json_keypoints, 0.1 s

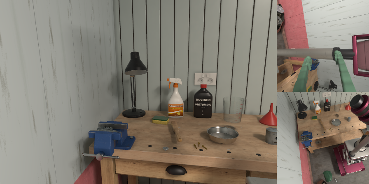R -108 45 1458, -1 91 -41, -10 41 91, 65. Camera -536 391 1356, 95 22 -22, 22 -98 -3
{"arm": {"points": [-106.4, -64.3, 1507.1, -103.3, 27.8, 1419.3, -112.0, 62.4, 1496.2]}}

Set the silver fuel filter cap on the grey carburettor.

{"arm": {"points": [-39.6, -60.1, 1500.2, -48.3, 43.6, 1429.7, -45.7, 65.4, 1501.2]}}
